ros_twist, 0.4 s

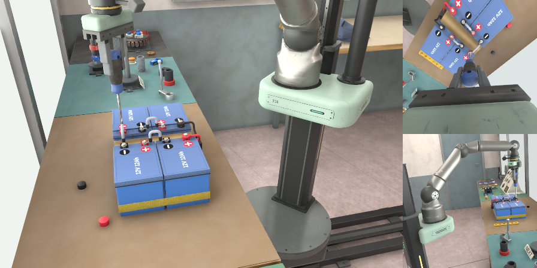R 618 -222 1046, 0 0 -100, 99 13 0, 31. Camera 1133 392 1312, -70 -51 -50, -58 81 -1

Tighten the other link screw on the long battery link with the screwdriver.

twist: {linear: {x: 0.003, y: -0.002, z: -0.006}, angular: {x: 0.01, y: 0.00, z: -1.84}}
gripper: {position: 0.001}
